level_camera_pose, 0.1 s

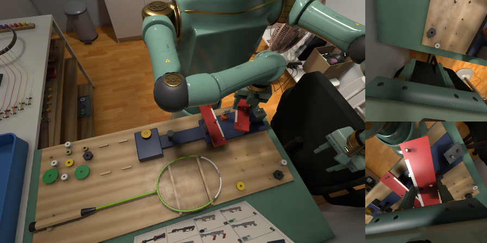R 250 559 383, -1 100 0, 98 1 -19, 52. L 477 541 172, 0 100 0, -27 0 96, 53. Base. Camera 733, 3 87 49, 100 -3 0
R562640346499600500598501481052 L619635293500600500473500596053 B500500500

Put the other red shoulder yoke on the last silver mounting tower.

R578641350500600501599500511041
